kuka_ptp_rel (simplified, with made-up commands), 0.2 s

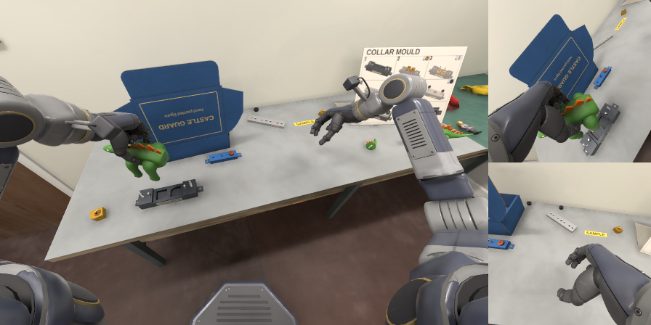R joints 50 72 -54 76 76 -87 26, 574 -256 935, -19 44 -88, 98 3 -20, 51, tips 15 14 124, 23 80 125, 6 80 125, -10 40 66, -21 39 60. L joints 69 80 -46 122 78 -98 33, 412 250 1023, 9 -1 -100, -98 18 -9, 23, tips 15 -20 124, 15 -72 125, 6 -46 62, -10 -43 56, -22 -42 51. Torso joints 468. Base. Head 0 49. Camera 111 -1 1326, 66 0 -75, 0 -100 0

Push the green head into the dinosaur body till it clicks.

R: PTP_REL {A1 0.06, A2 -0.01, A3 0.01, A4 0.16, A5 0.00, A6 -0.04, A7 0.08}
R: GRIP(51.1)
L: PTP_REL {A1 0.08, A2 -0.01, A3 0.09, A4 0.08, A5 0.08, A6 -0.04, A7 0.00}
L: GRIP(8.1)
SET_base({forward 13.2, left -57.9, turn_left 0.74})
